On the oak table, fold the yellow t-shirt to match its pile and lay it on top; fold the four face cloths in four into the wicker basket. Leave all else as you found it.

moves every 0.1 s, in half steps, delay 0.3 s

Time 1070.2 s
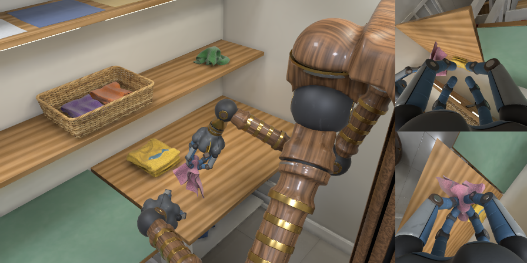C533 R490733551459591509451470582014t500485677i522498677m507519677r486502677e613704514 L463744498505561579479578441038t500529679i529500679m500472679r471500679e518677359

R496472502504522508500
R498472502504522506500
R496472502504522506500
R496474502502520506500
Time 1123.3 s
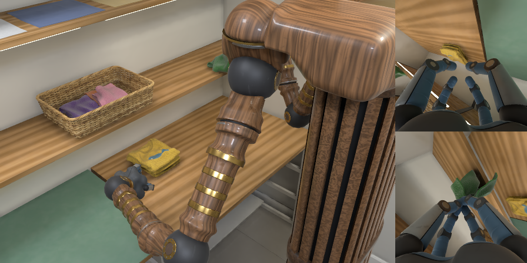C533 R545659690454559566432524431000t500494679i512497680m498513681r490501679e596701586 L432744536505561579479578441038t500529679i529500679m500472679r471500679e487677397

hold
hold
hold
hold
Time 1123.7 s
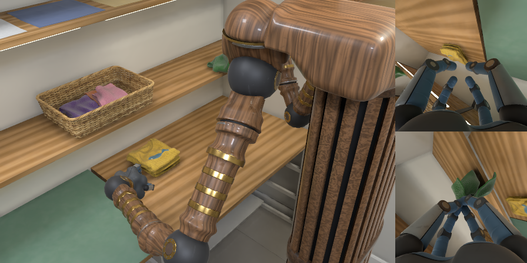C533 R545659690454559566432524431000t500494679i512497680m498513681r490501679e596701586 L432744536505561579479578441038t500529679i529500679m500472679r471500679e487677397

hold
hold
hold
hold
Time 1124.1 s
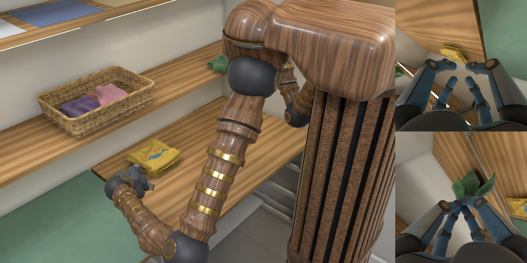C533 R545659691454559566432524431000t500494679i512497680m498513681r490501679e596701586 L432744536505561579479578441038t500529679i529500679m500472679r471500679e487677397

hold
B499500500
B492501500
B478503500
B464505499
B453506499
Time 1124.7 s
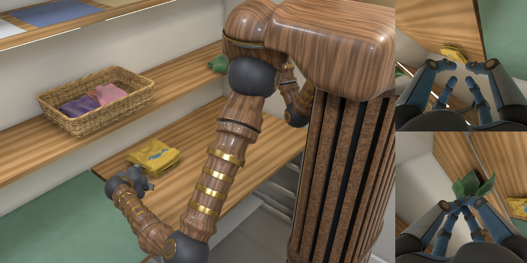C533 R545659691454559566432524431000t500494679i512497680m498513681r490501679e596701586 L432744536505561579479578441038t500529679i529500679m500472679r471500679e487677397

B445507500
B441508500
B443508500
B448507499
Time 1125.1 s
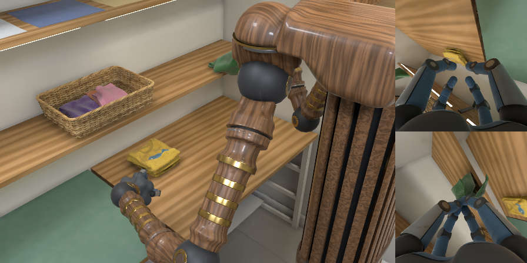C533 R554659680454559566432524431000t500494679i512497680m498513681r490501679e605701574 L441744525506562579479578441038t500529679i529500679m500472679r471500679e496677385

B457506499
B468504500
B482502500
hold
